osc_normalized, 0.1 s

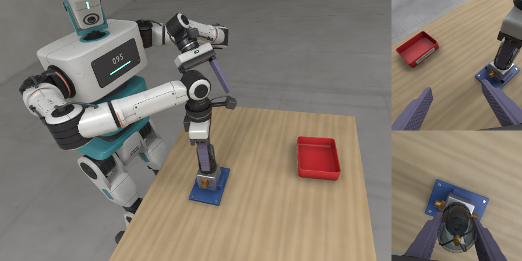R 528 -97 118, 0 0 -100, 43 -90 0, 52. L 468 89 221, 60 -22 -77, -35 -94 0, 90. Base. Camera 875 -568 713, -48 61 -63, 84 53 -13

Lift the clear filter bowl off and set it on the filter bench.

[0.000, 0.000, 0.003, 0.001, 0.000, 0.075, 0.38, 0.000, 0.000, 0.000, 0.000, 0.000, 0.000, -0.41, 0.000, 0.000, 0.000]
